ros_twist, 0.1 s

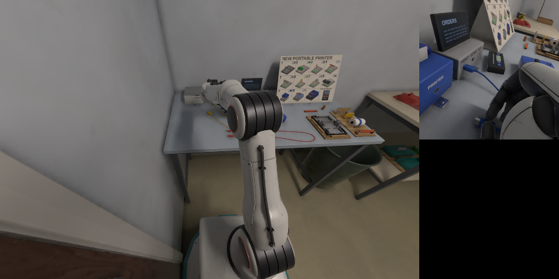R 784 -32 13, 41 -8 -91, 9 -99 13, 0, tips 24 53 155, 26 78 155, 9 61 105, -14 57 94, -30 56 84. Base. Camera 21 153 562, 68 -4 -73, -5 -100 0

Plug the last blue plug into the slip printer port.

twist: {linear: {x: -0.004, y: -0.017, z: 0.000}, angular: {x: 0.22, y: -0.02, z: -0.08}}
gripper: {position: 0.000}
thumb: {thumb_x: 0.000, thumb_y: 0.000, thumb_z: 0.000}
index: {index_x: 0.000, index_y: 0.010, index_z: 0.000}
middle: {middle_x: 0.000, middle_y: 0.000, middle_z: 0.000}
ring: {ring_x: 0.000, ring_y: 0.000, ring_z: 0.000}
little: {little_x: 0.000, little_y: 0.000, little_z: 0.000}
cmd_vel: {linear: {x: 0.000, y: 0.000}, angular: {z: 0.00}}
